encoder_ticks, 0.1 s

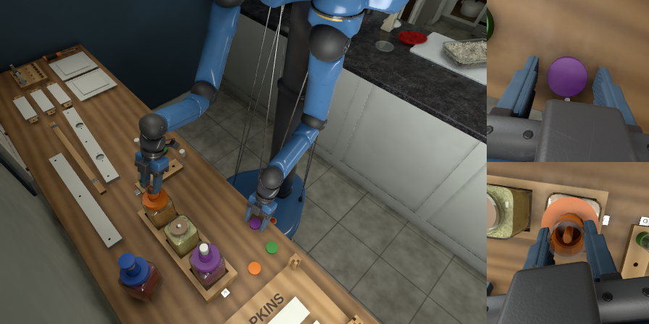R joints -25 36 81 -3 -97 7, 645 39 1088, 33 11 -94, 31 -95 0, 36. L joints 14 -16 110 1 -74 -4, 403 288 878, 34 6 -94, 16 -99 0, 62. Torso joints 794. Base. Camera 803 640 1913, -43 -45 -78, -74 68 1
1762,2459,2965,2019,950,2122,36,2203,1866,3304,2065,1204,1998,62,794,0,0,2048

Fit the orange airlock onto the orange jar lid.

1764,2462,2926,2020,980,2122,23,2202,1872,3297,2064,1202,1999,62,794,0,0,2048
